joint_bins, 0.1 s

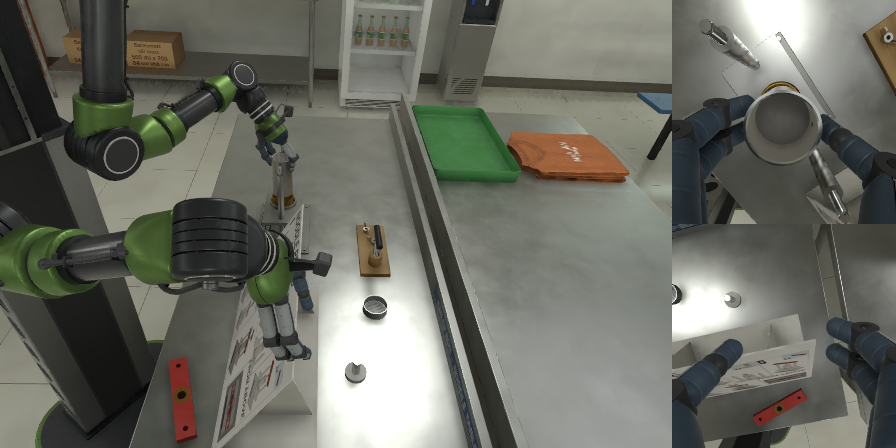R joints -22 21 92 43 -97 87, 578 71 342, 30 18 -94, 50 -87 0, 67, tips 0 -43 145, 12 41 147, -12 42 147. L joints 93 -24 123 42 -87 82, 145 511 227, 1 29 -96, 100 -4 0, 45, tips 0 31 145, 12 -31 146, -12 -31 146. Torso joints 791. Base. Camera 833 -235 853, -43 64 -63, 80 59 5

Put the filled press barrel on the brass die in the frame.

128 128 128 128 128 128 137 128 128 128 128 128 128 128 128 128 129 129 126 128 128 127 61 128 128 128 128 128 128 128 128 128 128 128 128 128
